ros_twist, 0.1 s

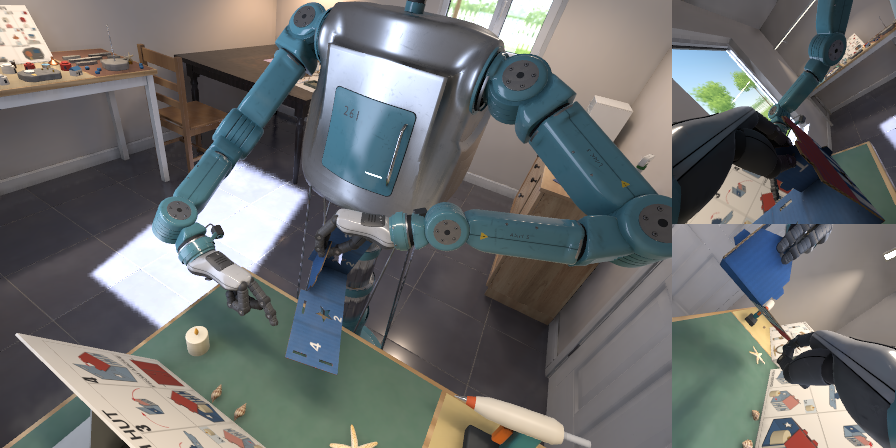R 482 25 146, 12 43 -89, -11 90 42, 0, tips 33 78 94, 29 110 121, 5 40 64. L 329 85 263, 20 -44 -87, -44 75 -48, 0, tips 14 -40 124, 23 -52 125, 6 -51 126. Base. Camera 749 344 687, -69 -41 -59, -59 79 14

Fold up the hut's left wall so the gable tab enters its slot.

right_twist: {linear: {x: -0.073, y: 0.064, z: -0.012}, angular: {x: -0.16, y: 0.17, z: -0.03}}
right_gripper: {position: 0.000}
right_thumb: {thumb_x: 0.000, thumb_y: 0.000, thumb_z: 0.000}
right_index: {index_x: 0.000, index_y: 0.000, index_z: 0.000}
right_middle: {middle_x: 0.000, middle_y: 0.000, middle_z: 0.000}
left_twist: {linear: {x: 0.000, y: 0.000, z: 0.000}, angular: {x: 0.00, y: 0.00, z: 0.00}}
left_gripper: {position: 0.000}
left_thumb: {thumb_x: 0.000, thumb_y: 0.000, thumb_z: 0.000}
left_index: {index_x: 0.000, index_y: 0.000, index_z: 0.000}
left_middle: {middle_x: 0.000, middle_y: 0.000, middle_z: 0.000}
cmd_vel: {linear: {x: 0.000, y: 0.000}, angular: {z: 0.00}}
